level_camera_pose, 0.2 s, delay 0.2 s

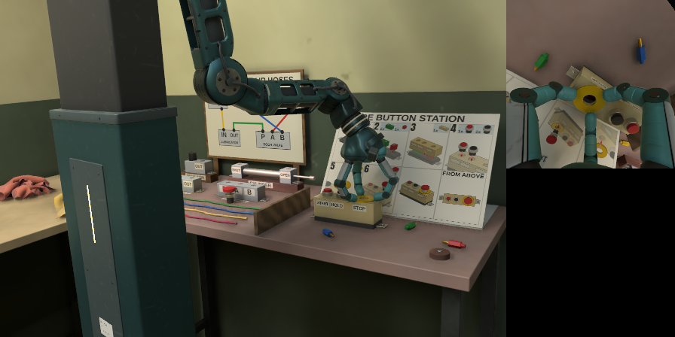R 230 309 1044, 0 100 0, -87 0 50, 42, tips 0 -31 137, 24 14 137, -24 14 137. Base. Camera 366, -1 21 98, 100 6 0
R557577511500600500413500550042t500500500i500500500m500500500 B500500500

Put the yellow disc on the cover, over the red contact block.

R557577511500600500413500550044t500499501i501501500m499501500
